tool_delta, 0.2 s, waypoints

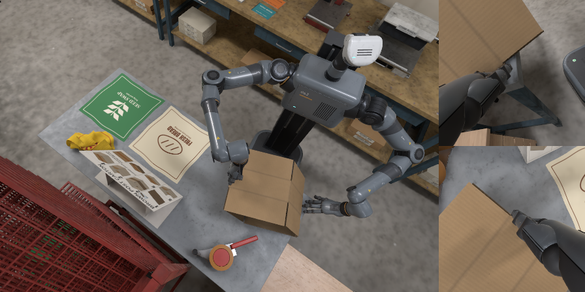R 194 1050 339, 73 67 -17, -65 75 16, 24, tips 58 103 74, 33 140 100, 6 148 106, -22 144 97. L 623 1293 254, 16 99 -3, 96 -16 -23, 27, tips 58 -104 74, 33 -140 100, 6 -155 96, -22 -145 97. Base. Camera 1299, 6 91 42, 100 -7 0

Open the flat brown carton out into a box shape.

R500500502503500500497t500500500i501503497m500494505r500499500 L499498499500500500503i501497496m500494492r500500500 B500500500
